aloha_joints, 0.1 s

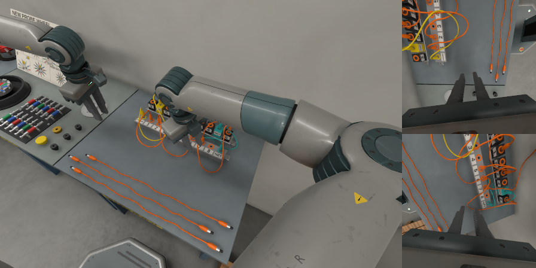R joints 101 29 -101 114 -94 87 21, 574 -122 180, 17 -13 -98, 88 -42 21, 27. L joints 105 46 -106 119 -87 83 -11, 537 238 179, 5 6 -100, -99 -13 -6, 25. Torso joints 719. Base. Camera 263 -250 682, 58 20 -79, 42 -90 8
[1.840, 0.807, -1.853, 2.083, -1.522, 1.444, -0.187, 0.19, 1.769, 0.500, -1.768, 1.985, -1.643, 1.520, 0.359, 0.21, 0.719, 0.000, 0.000, 0.000]

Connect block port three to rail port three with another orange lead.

[1.863, 0.730, -1.905, 2.164, -1.538, 1.560, -0.075, 0.19, 1.805, 0.548, -1.845, 2.088, -1.589, 1.627, 0.282, 0.21, 0.719, 0.000, 0.000, 0.000]
